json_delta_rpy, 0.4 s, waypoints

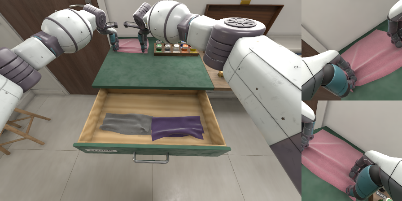R 1045 68 821, -1 1 -100, 100 -1 -1, 24, tips 21 40 154, 30 88 154, 6 81 154. L 1047 271 819, 0 -1 -100, -100 1 0, 0, tips 23 -57 148, 32 -68 153, 6 -63 151. Base. Camera 250 1 1223, 62 1 -79, 2 -100 0

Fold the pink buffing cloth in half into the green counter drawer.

{"right": {"position": {"x": 2.6, "y": -0.6, "z": -6.1}, "rotation": {"roll": -0.2, "pitch": -0.2, "yaw": -0.1}, "grip": 0.07, "thumb": {"thumb_x": -0.1, "thumb_y": 7.3, "thumb_z": -0.9}, "index": {"index_x": 0.0, "index_y": 0.3, "index_z": 0.0}, "middle": {"middle_x": 0.0, "middle_y": -0.1, "middle_z": 0.0}}, "left": {"position": {"x": 0.2, "y": 2.9, "z": -7.7}, "rotation": {"roll": 0.1, "pitch": 0.4, "yaw": 0.1}, "thumb": {"thumb_x": 2.1, "thumb_y": -24.0, "thumb_z": -10.9}, "index": {"index_x": -3.0, "index_y": 21.0, "index_z": -9.0}, "middle": {"middle_x": 1.0, "middle_y": 7.0, "middle_z": -2.0}}, "base": {"forward": 0.1, "left": 0.0, "turn_left": 0.0}}
